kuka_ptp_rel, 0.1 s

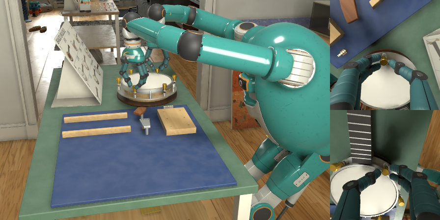R joints 107 80 -59 111 -78 100 46, 479 -250 90, 0 -1 -100, -98 -20 0, 18, tips 0 -17 144, 12 18 145, -12 17 145. L joints 130 27 -79 57 -79 95 27, 585 -43 90, 0 0 -100, 85 -52 0, 17, tips 0 18 144, 12 -17 145, -12 -17 145. Torso joints 361. Base. Camera 601 1279 568, -9 -91 -41, -99 10 0

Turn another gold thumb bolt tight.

R: GRIP(16.6)
R: SET_thumb({thumb_x 0.0, thumb_y 5.7, thumb_z -1.3})
R: SET_index({index_x 0.0, index_y -2.5, index_z -1.4})
R: SET_middle({middle_x 0.0, middle_y -3.4, middle_z -1.1})
L: PTP_REL {A1 -0.02, A2 0.04, A3 0.00, A4 0.08, A5 -0.01, A6 -0.03, A7 0.03}
L: GRIP(0.3)
L: SET_thumb({thumb_x 0.0, thumb_y -1.5, thumb_z -1.1})
L: SET_index({index_x 0.0, index_y 1.7, index_z -0.1})
